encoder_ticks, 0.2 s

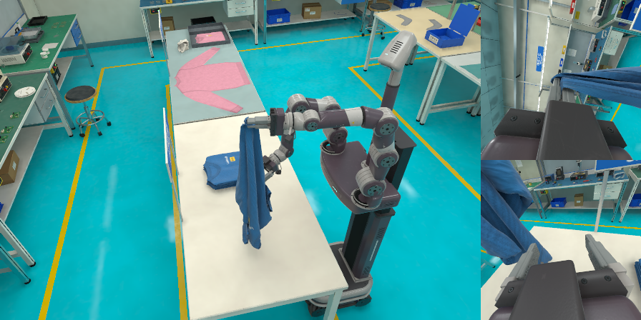R joints 2 19 45 114 -26 -71 1, 513 -115 325, 88 38 -30, 39 -92 0, 93. L joints -10 -7 8 91 2 -4 -92, 568 101 816, 99 -17 2, 2 -1 -100, 7. Torso joints 849. Base. Camera 780 1105 1536, -12 -74 -66, -98 20 -4
2074,2265,2555,3344,1753,1243,2063,93,1936,1969,2142,3082,2073,2006,1004,7,849,0,0,2048

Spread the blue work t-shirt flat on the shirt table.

2083,2291,2568,3319,1716,1200,2055,93,1936,1967,2142,3100,2066,1998,1010,6,849,0,0,2048
